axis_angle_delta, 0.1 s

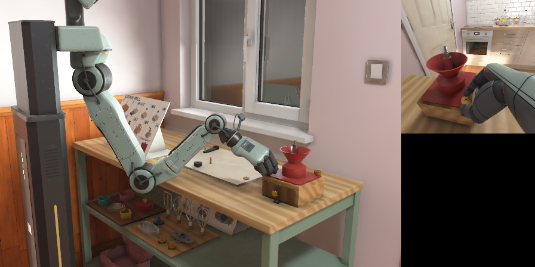R 575 -402 100, 60 2 -80, 3 -100 0, 7, tips 20 37 148, 25 74 150, 8 53 84, -13 48 75. Base. Camera -444 -1419 573, 56 80 -23, 82 -57 0

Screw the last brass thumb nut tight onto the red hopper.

position: 0.1 0.0 0.1; rotation: -0.10 -0.09 -0.99 0.5; gripper: 0.0; thumb: 0.3 2.6 -0.9; index: 0.1 -2.6 -1.0; middle: 0.0 0.0 -0.4; ring: 0.0 0.0 -0.3
base: 0.0 0.0 0.0
